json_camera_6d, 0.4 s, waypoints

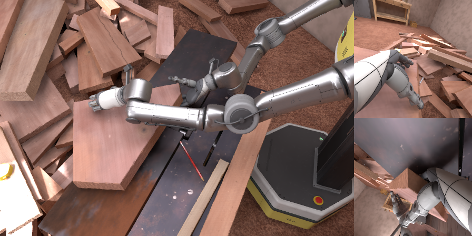R -31 -106 1109, -98 -6 -20, -19 71 68, 104, tips 9 -10 133, 25 112 135, 6 111 136, -11 113 131. L -271 -92 1134, -21 -15 97, 92 -37 14, 104, tips 9 10 133, 25 -112 135, 7 -113 135, -12 -115 131. Camera 1678, 0 -61 -79
{"right": {"position": [-0.031, -0.106, 1.109], "rotation": [-0.098, -0.706, 0.702, -0.187, 0.706, 0.684], "gripper": 0.104, "thumb": [0.009, -0.010, 0.133], "index": [0.025, 0.112, 0.135], "middle": [0.006, 0.111, 0.136], "ring": [-0.011, 0.113, 0.131]}, "left": {"position": [-0.271, -0.092, 1.134], "rotation": [-0.333, -0.917, -0.218, 0.919, -0.368, 0.145], "gripper": 0.104, "thumb": [0.009, 0.010, 0.133], "index": [0.025, -0.112, 0.135], "middle": [0.007, -0.113, 0.135], "ring": [-0.012, -0.115, 0.131]}}

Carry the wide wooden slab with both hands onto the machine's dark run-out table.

{"right": {"position": [-0.052, -0.102, 1.111], "rotation": [-0.099, -0.709, 0.699, -0.189, 0.703, 0.686], "gripper": 0.104, "thumb": [0.009, -0.010, 0.133], "index": [0.025, 0.112, 0.135], "middle": [0.006, 0.114, 0.135], "ring": [-0.011, 0.113, 0.131]}, "left": {"position": [-0.268, -0.084, 1.140], "rotation": [-0.372, -0.903, -0.216, 0.908, -0.402, 0.119], "gripper": 0.104, "thumb": [0.009, 0.010, 0.133], "index": [0.025, -0.112, 0.135], "middle": [0.006, -0.113, 0.135], "ring": [-0.022, -0.102, 0.134]}}
